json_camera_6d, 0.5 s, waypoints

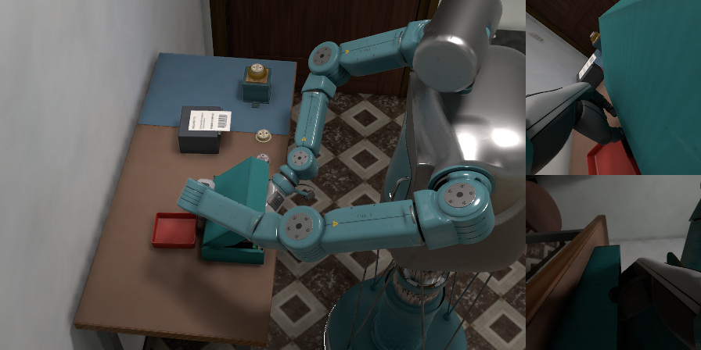R -52 132 1608, -72 46 52, -20 57 -79, 15, tips 16 26 125, 15 67 126, 6 44 74. L -148 92 1625, -11 63 77, -4 77 -63, 14, tips 15 -27 124, 15 -68 125, 6 -44 74. Base. Camera 2213, 0 -63 -77
{"right": {"position": [-0.052, 0.132, 1.608], "rotation": [0.662, 0.679, 0.318, -0.204, 0.571, -0.795], "gripper": 0.015, "thumb": [0.016, 0.026, 0.125], "index": [0.015, 0.067, 0.126], "middle": [0.006, 0.044, 0.074]}, "left": {"position": [-0.148, 0.092, 1.625], "rotation": [0.994, 0.099, 0.055, -0.042, 0.774, -0.632], "gripper": 0.014, "thumb": [0.015, -0.027, 0.124], "index": [0.015, -0.068, 0.125], "middle": [0.006, -0.044, 0.074]}, "base": [0.000, 0.000, 0.000]}

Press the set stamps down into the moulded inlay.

{"right": {"position": [-0.050, 0.117, 1.625], "rotation": [0.661, 0.679, 0.319, -0.203, 0.571, -0.795], "gripper": 0.016, "thumb": [0.015, 0.026, 0.124], "index": [0.015, 0.067, 0.125], "middle": [0.006, 0.044, 0.073]}, "left": {"position": [-0.148, 0.092, 1.625], "rotation": [0.992, 0.106, 0.067, -0.040, 0.771, -0.635], "gripper": 0.014, "thumb": [0.014, -0.027, 0.124], "index": [0.015, -0.067, 0.125], "middle": [0.006, -0.044, 0.074]}, "base": [0.000, -0.001, 0.000]}
